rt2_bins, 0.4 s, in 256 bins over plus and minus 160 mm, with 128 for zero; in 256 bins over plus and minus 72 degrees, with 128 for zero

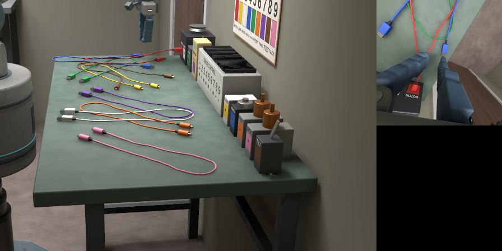R 647 290 82, 2 13 -99, 8 99 13, 24. Base. Camera -86 -1609 520, 41 84 -36, 90 -43 4

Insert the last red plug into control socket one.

0 156 92 140 128 128 151 188 128 128 128
